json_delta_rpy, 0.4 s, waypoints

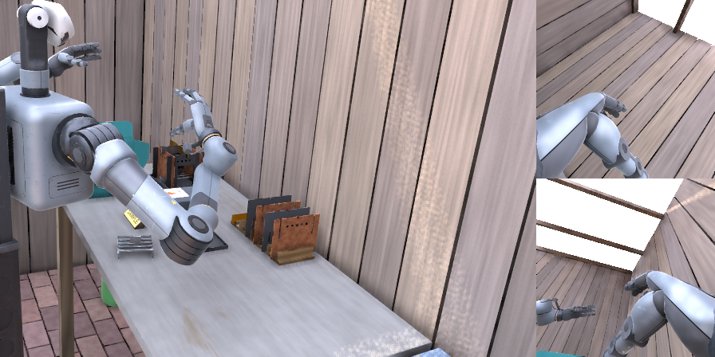R 434 -74 359, 2 99 -16, 32 15 94, 96, tips 17 -13 122, 29 106 123, 6 107 125, -18 107 121. L 461 402 444, 56 -82 12, -76 -56 -33, 96, tips 17 13 122, 29 -106 123, 6 -107 125, -18 -107 121. Camera -645 -1295 751, 74 59 -33, 65 -75 10

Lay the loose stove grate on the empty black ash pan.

{"right": {"position": {"x": -82.8, "y": 78.1, "z": -3.6}, "rotation": {"roll": -12.5, "pitch": -37.3, "yaw": 20.8}}, "left": {"position": {"x": 0.1, "y": -0.1, "z": 0.2}}}
